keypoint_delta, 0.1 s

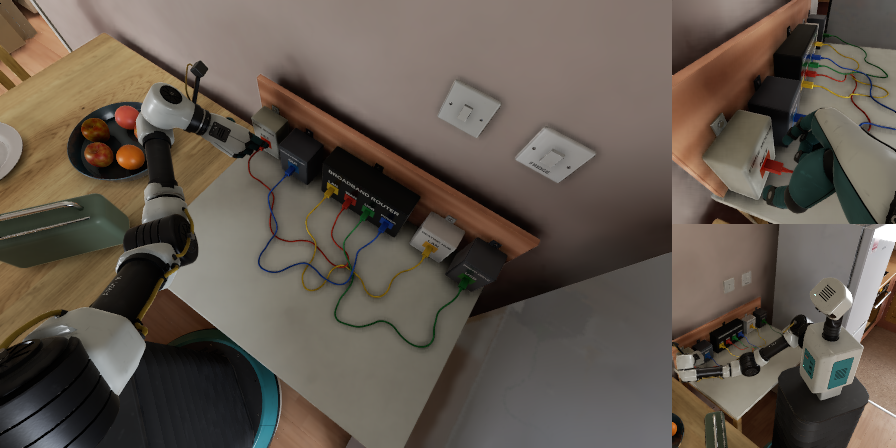R -166 694 552, 33 81 49, 82 0 -57, 38, tips 15 10 125, 15 83 125, 7 43 74, -10 40 66, -21 39 59. Base. Camera 787, 6 91 41, 100 -7 0

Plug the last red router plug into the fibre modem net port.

R462466505496500503503500497t500498500i500501500m500500500r500500500l500500500
